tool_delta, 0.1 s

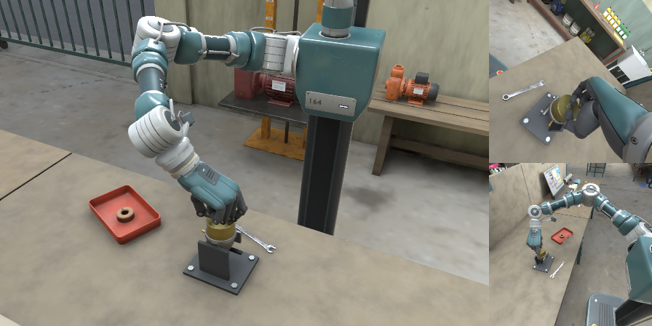R -43 552 609, 0 100 1, 97 0 -24, 7, tips 16 31 106, 18 61 108, 6 45 63, -10 43 56, -22 42 51. Camera 686, 1 56 83, 100 -1 0

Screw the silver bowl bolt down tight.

R501503500500500439501t500500500i499502500m500499504r500498502l500498502
